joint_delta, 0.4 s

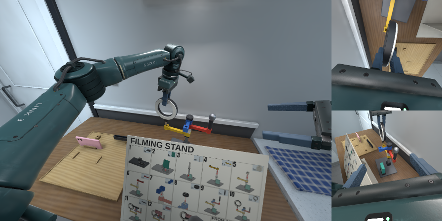R joints 29 45 11 126 -83 82 -26, 417 -207 351, 47 80 -37, 88 -42 21, 110. L joints 106 15 -93 60 -86 103 -57, 573 124 288, 5 16 -99, -98 20 -2, 18. Torso joints 491. Base. Camera 117 20 531, 83 19 -53, 22 -97 0

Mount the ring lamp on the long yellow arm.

R500500500501500500501500 L490478493461494498481482 B500500500
